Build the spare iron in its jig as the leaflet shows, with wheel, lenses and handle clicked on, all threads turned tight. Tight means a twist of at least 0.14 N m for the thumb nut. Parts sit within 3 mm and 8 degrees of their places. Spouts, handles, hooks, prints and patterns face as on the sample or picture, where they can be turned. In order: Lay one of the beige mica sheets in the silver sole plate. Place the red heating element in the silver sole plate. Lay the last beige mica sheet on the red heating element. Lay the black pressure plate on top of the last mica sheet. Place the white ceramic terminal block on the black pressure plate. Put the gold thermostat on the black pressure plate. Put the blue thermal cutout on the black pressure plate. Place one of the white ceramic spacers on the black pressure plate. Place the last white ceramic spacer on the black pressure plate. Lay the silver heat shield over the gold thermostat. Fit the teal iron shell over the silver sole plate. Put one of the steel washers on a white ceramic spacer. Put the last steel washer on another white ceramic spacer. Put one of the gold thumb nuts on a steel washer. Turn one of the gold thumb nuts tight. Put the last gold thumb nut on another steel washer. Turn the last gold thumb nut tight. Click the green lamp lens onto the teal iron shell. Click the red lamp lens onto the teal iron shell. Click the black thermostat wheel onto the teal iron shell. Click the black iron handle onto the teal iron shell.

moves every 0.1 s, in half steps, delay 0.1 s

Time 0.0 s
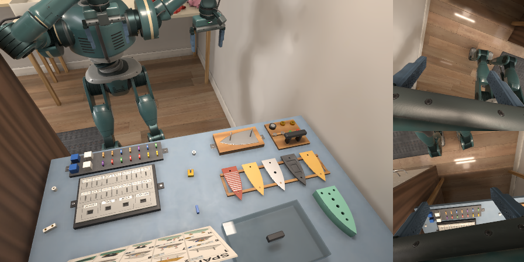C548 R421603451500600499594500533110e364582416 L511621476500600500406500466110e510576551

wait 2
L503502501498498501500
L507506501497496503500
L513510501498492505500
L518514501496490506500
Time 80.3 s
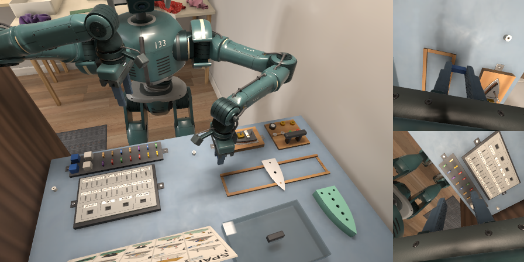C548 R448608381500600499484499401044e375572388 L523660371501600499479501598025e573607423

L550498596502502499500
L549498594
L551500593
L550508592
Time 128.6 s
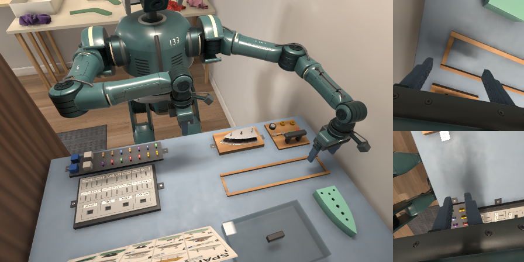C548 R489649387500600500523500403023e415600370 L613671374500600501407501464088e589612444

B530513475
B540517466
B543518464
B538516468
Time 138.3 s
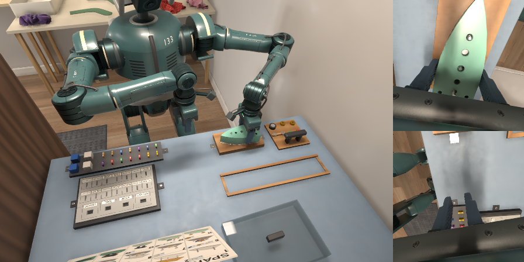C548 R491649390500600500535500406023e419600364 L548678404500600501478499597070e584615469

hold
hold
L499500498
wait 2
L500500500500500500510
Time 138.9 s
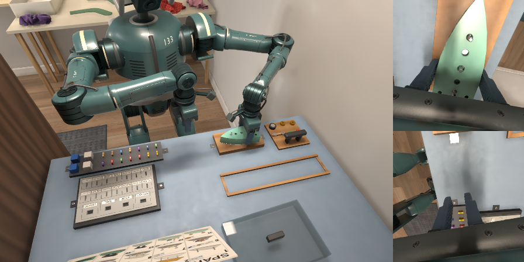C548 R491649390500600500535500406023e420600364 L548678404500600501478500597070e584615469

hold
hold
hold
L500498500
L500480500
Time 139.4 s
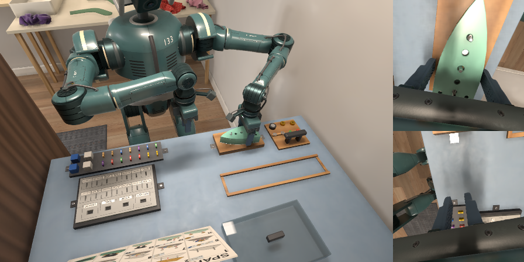C548 R491649390500600500535500406023e419600364 L548678404500600501478500597080e584615469

L500456500500500500492
L503432501500498500500
L510416502500494500492
L536422506500490500492
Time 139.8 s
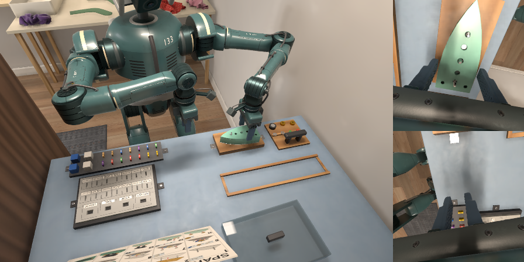C548 R491649390500600500535500406023e419600364 L549666404500600500476500597068e584611470

L564440511500486500492
L583466513500486500492e502486543
L592488514500486500492e499488542
L593510513500484500492e500500535
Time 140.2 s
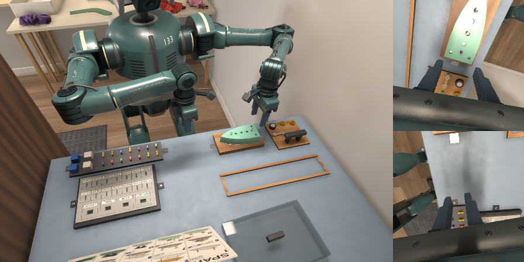C548 R491649390500600500535500406023e420600364 L566655407500600500465500594051e585608479

L589526513500484500492
L568552509501484497492
L545572506501486497492
L521566504500492500492
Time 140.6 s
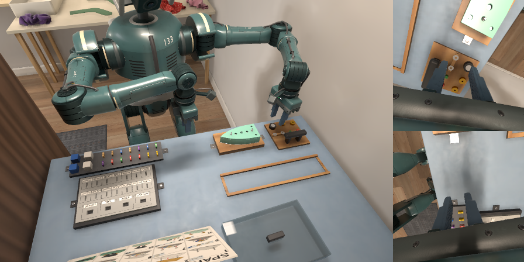C548 R491649390500600500535500406023e419600364 L580664409500600501455499589036e585610484

L505548502500496500494
L498526501
hold
hold
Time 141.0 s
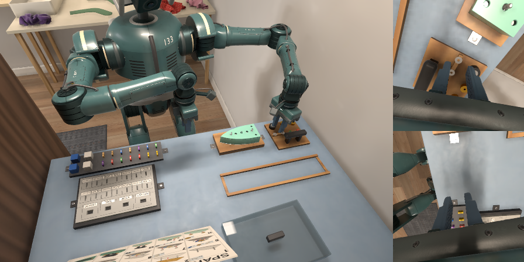C548 R491649390500600500535500406023e419600364 L582672409500600501453499588029e585612484

hold
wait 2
L502514499
L502528499497500499500
L500534500
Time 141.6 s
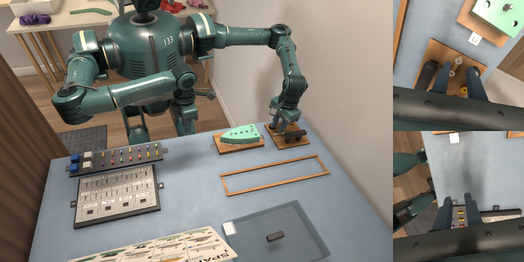C548 R491649390500600500535500406023e419600364 L582674409500600501453500588029e585612484

L500534500
L500528500
L500520500
hold
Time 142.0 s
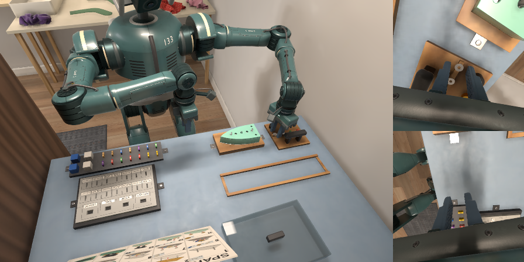C548 R491649390500600500535500406023e420600364 L582681409501600500453501588029e585614483

L500502500
L500500500500500500495
hold
hold
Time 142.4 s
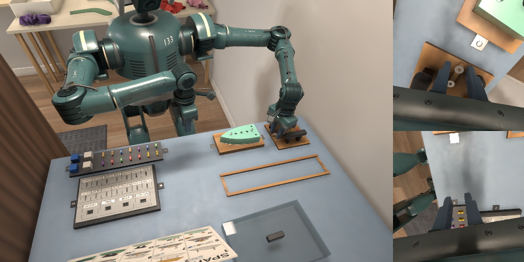C548 R491649390500600500535500406023e420600364 L582682409501600500453501588024e585614483

L500500500500500500495
hold
L500500500500500500495
hold
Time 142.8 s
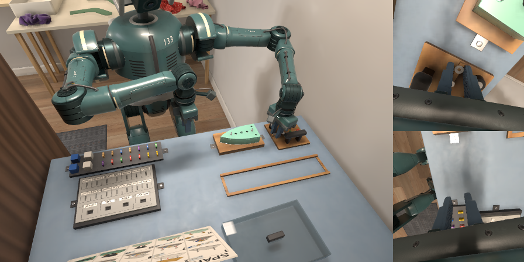C548 R491649390500600500535500406023e420600364 L582682409501600500453500588016e585614483

L502500499500500500495
hold
L501500497500500500495
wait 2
L499480498499502498500
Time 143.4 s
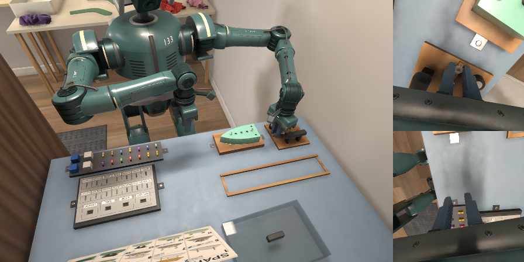C548 R491649390500600500535500406023e420600364 L582681409501600501454500589015e585614483

L497458499499504498500
L486436498500510500500
L470426496501516502500
L447438493500520500500
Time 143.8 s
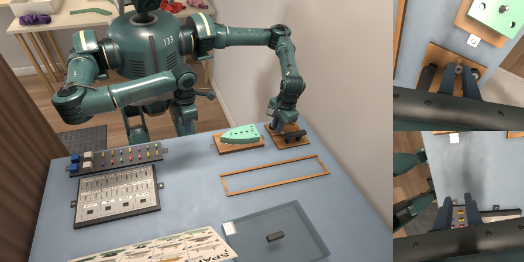C548 R491649390500600500535500406023e419600364 L579669409501600500460500592015e585612484

L425460490500520500500e502488479
L414482488500518500500e503490468
L415498488501516502500
L437512491501514502500
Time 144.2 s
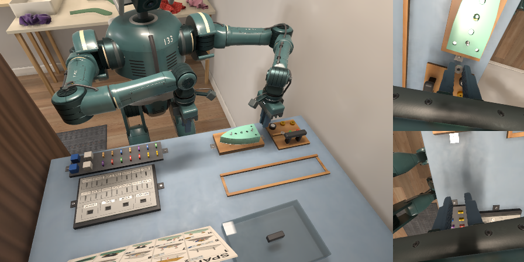C548 R491649390500600500535500406023e420600364 L559664406501600500475501597015e585610477

L460516494500510500500
L479512498
hold
hold
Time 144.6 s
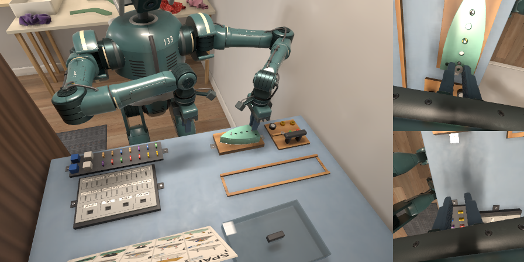C548 R491649390500600500535500406023e420600364 L555666405501600500478501597015e585611475

hold
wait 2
L501500497
hold
hold
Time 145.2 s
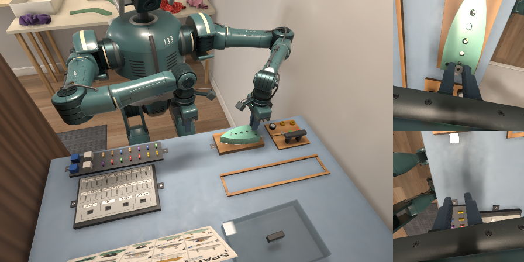C548 R491649390500600500535500406023e420600364 L556666405501600500478501597015e585611474

hold
L501506502501500502500
L501514502
L501516502
L500512500
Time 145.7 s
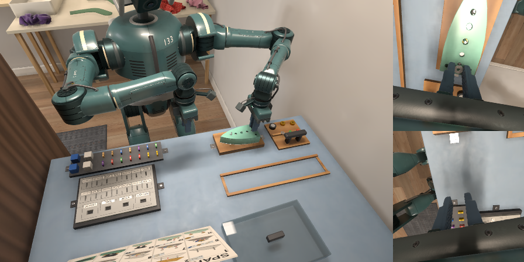C548 R491649390500600500535500406023e419600364 L556669405500600500478500597015e585611475

hold
hold
L500502500
hold
hold
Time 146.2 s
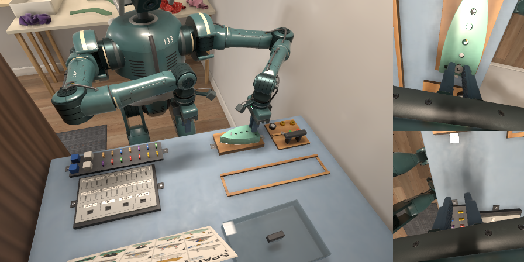C548 R491649390500600500535500406023e419600364 L556669405500600500478500597014e585612475

hold
L500510500
L500518500500500500510
hold
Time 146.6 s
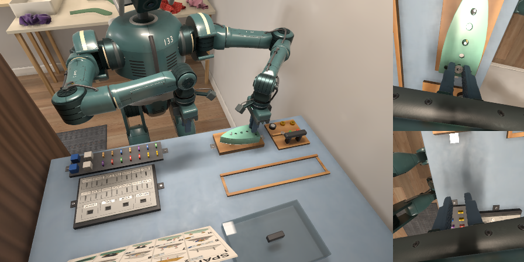C548 R491649390500600500535500406023e419600364 L556671405500600500478500597017e585612475

hold
hold
hold
hold
R481500493 L500480500
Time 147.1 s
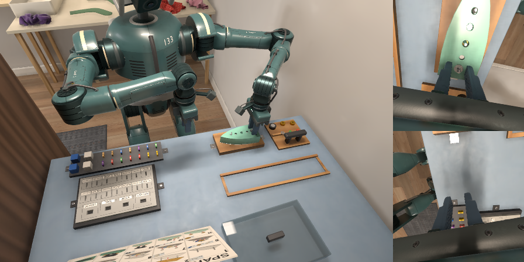C548 R491649390500600500535500406023e419600364 L556671405500600500478500597024e585612475

R459500486 L507460501500498500500
R436500479 L536462506500492500500
R424500473 L568478511500484500500
R437500476 L589504513500480500500
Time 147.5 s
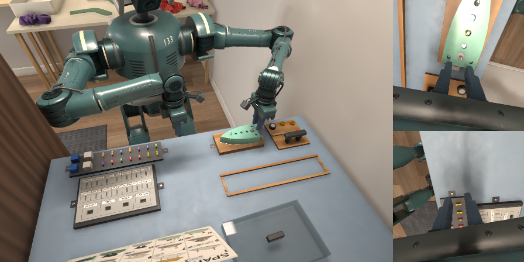C548 R478649385501600500535500406023e406600362 L564664407500600500471500596024e585611479

R455500483 L594522515502480499500
R477500493499500503500 L594530515502482499500
L590530514500482500500
R500500500 L571524512500484500500
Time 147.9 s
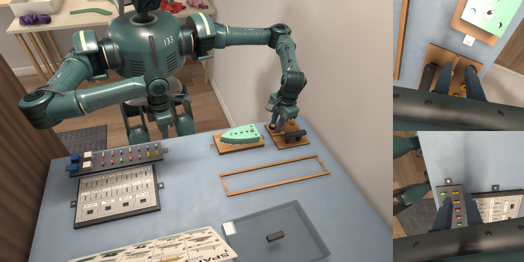C548 R472649383500600500535500406023e400601362 L586671411500600501456499590024e585612485

L550516508499490498500
L524508505499496498500
L507502501
hold
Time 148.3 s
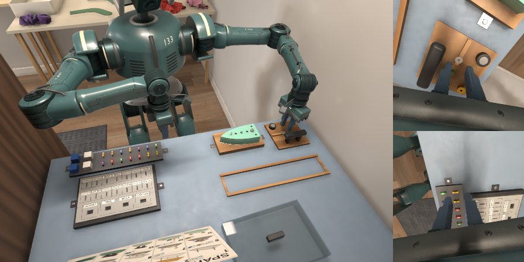C548 R472649383500600500535500406023e400601362 L591672411500600501454500589024e584612486

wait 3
L499500498
hold
L497500499
hold
L500500500
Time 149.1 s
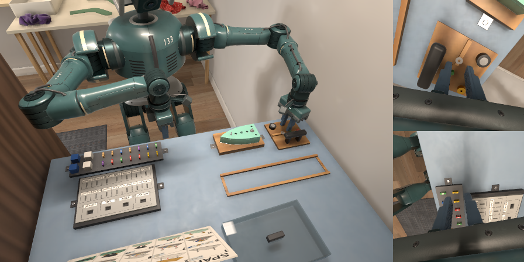C548 R472649383500600500535500406023e400601362 L591672411500600501454500589024e585612486

hold
L500506500
L498520501e501498502
L499532503e500500500
L501536502e501500497
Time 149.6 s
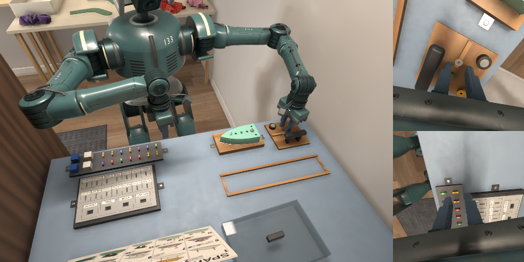C548 R472649383500600500535500406023e400601362 L590677411500600501454500589024e585612486

L500532500e500502496
L499522498e499506498
L500514500
hold
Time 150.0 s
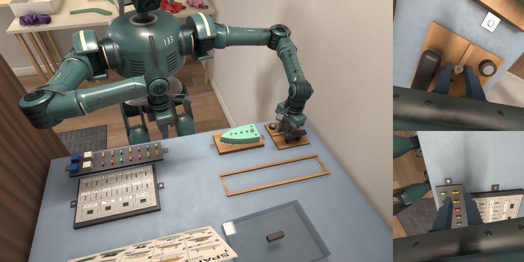C548 R472649383500600500535500406023e400601362 L590682411500600501454500589024e585613485

hold
L500500500500498500495
hold
L500500500500500500495
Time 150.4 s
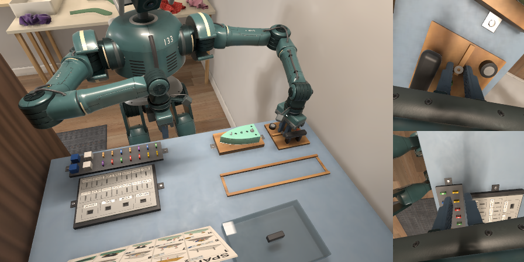C548 R472649383500600500535500406023e400601362 L590682411500600501453500588019e585613485

hold
L500500500500500500495
hold
L502500499500500500495
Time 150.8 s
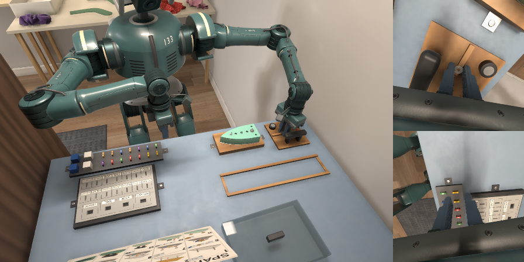C548 R472649383500600500535500406023e400601362 L590682412500600501453499588015e585613485

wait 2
L500476500500502500500
L495452498500504500500
L472436495500506500500
L445432490500510500500
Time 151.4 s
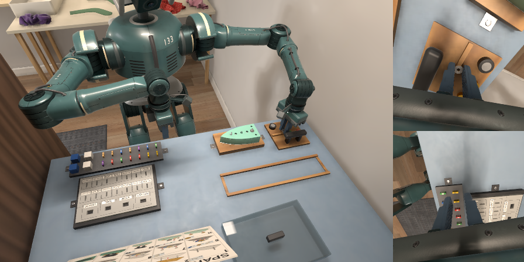C548 R472649383500600500535500406023e400601362 L589675411500600501455499589015e585612485

L422444487500512500500
L407464483500512500500
L401482481500512500500
L399492480500512500500e502494455
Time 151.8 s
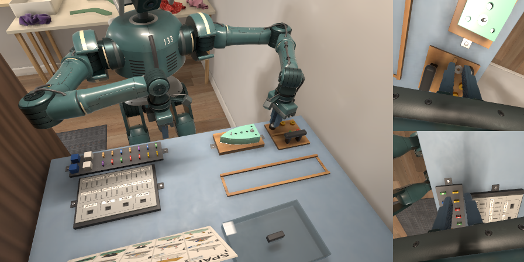C548 R472649383499600500535500406023e400601362 L571664408501600500463500593015e585611480

L398498482501512502500e499494448
L398500482501510502500e495500441
L400502482501510502500e491502432
L404502482500512500500e489500432
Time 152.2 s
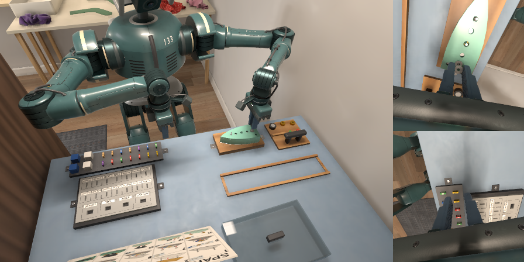C548 R472649383499600500535500406023e400601362 L546663403501600501472500596015e584610467

L425510485500510500500
L452516491498506501500
L477512497
hold
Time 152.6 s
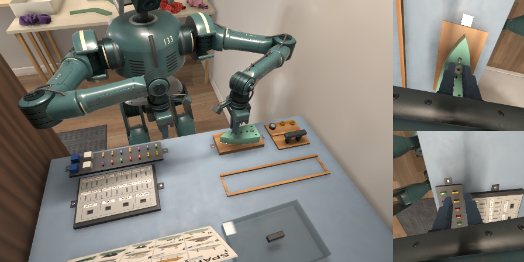C548 R472649383500600500535500406023e400601362 L534666400501600500477501597015e582611458

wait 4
L502500499
hold
hold
hold
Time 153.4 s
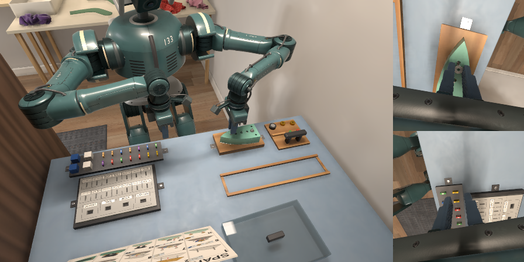C548 R472649383500600500535500406023e400601362 L534666400501600500477501597015e582611458

L500508500503500501500
L500516500
L499516498
L499512498500502500500
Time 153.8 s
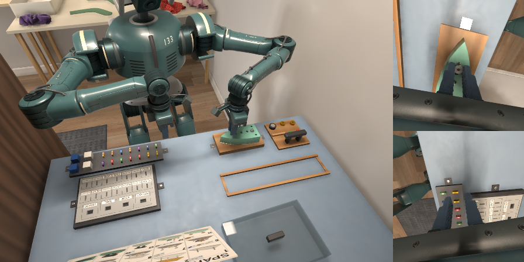C548 R472649383500600500535500406023e400601362 L534669400500600501477499597015e582612458

L500506500
hold
L500500500500500500505
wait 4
L500510500
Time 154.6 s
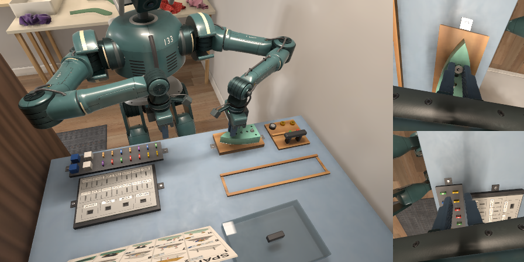C548 R472649383500600500535500406023e400601362 L534669400500600501478499597014e582613458

L500516500500500500510
L500512500
hold
hold
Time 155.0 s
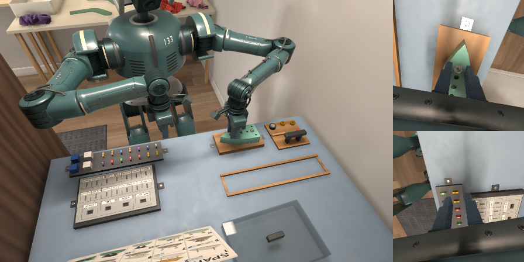C548 R472649383500600500535500406023e400601362 L534671400501600501478499597024e582613458

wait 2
L501476502
L508454503500498500510
L542458516500494500500
L578476531500490500500
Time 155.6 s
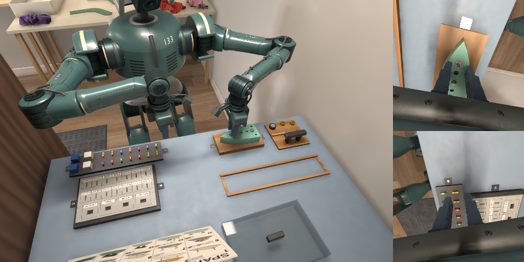C548 R472649383500600500535500406023e400601362 L538664402500600501476499597034e583611462

L596498538500488500500
L599512539500488500500
L599518539500488500500
L599520539500488500500
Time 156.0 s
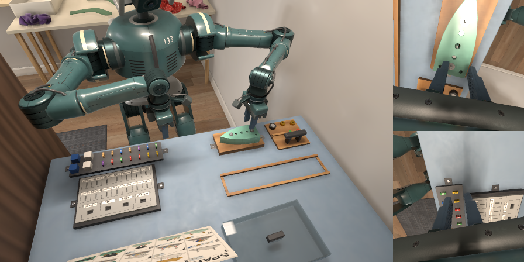C548 R472649383500600500535500406023e400601362 L560666411500600501467499594034e585611481

L600520538501488497500
L600520538501488497500
L599520539500488500500
L593518537500488500500
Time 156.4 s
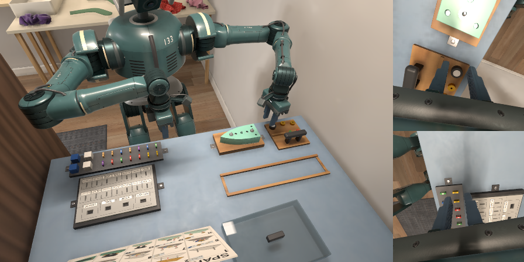C548 R472649383500600500535500406023e400601362 L582670420500600501458499591034e583611494

L577514529500490500500
L553512520500492500500
L527506512
hold
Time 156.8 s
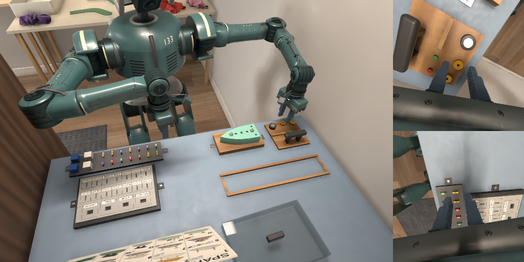C548 R472649383500600500535500406023e400601362 L594673424499600501453499588034e583611498

L502500499
hold
L500502500
L498514501499500498500
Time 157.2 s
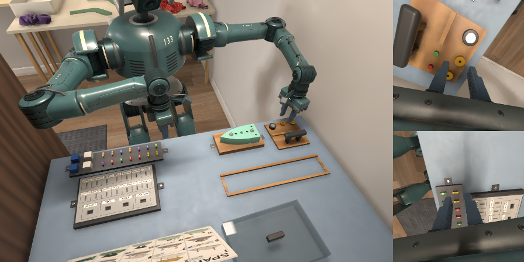C548 R472649383500600500535500406023e400601362 L595673425500600501453499588034e583611498

L496528502
L498536501499500498500
L500536500
L500530500
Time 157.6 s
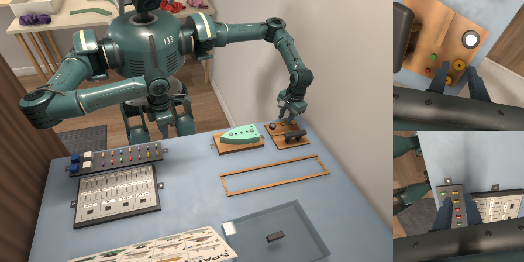C548 R472649383500600500535500406023e400601362 L594679425501600501453500588034e583611498

L498520501
hold
hold
L502500499500500500492
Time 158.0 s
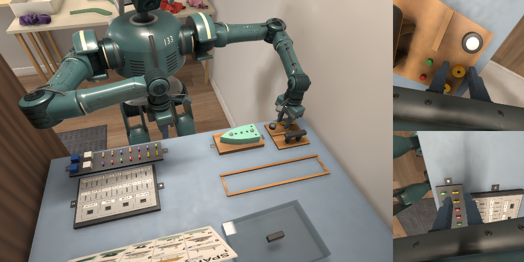C548 R472649383500600500535500406023e400601362 L594683425501600501453500588034e583612497

hold
L500500500500500500492
L500498500500500500492
L500500500500500500492
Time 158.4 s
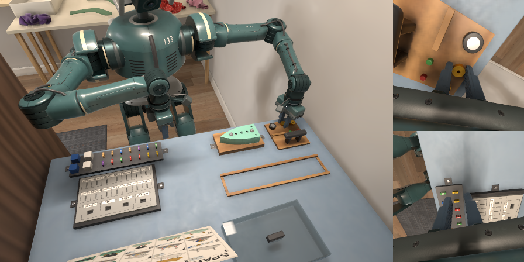C548 R472649383500600500535500406023e400601362 L594683425501600501453500588022e583612497

L500500500
L500500500500500500492
hold
hold
L498476501500502500500
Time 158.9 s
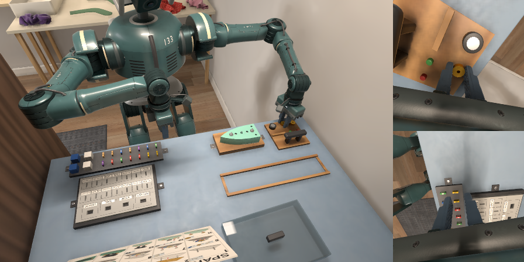C548 R472649383500600500535500406023e400601362 L594683425501600501453500588021e583612497

L495452498500504500500
L481432491500508500500
L463422481500512500500
L440434470500514500500
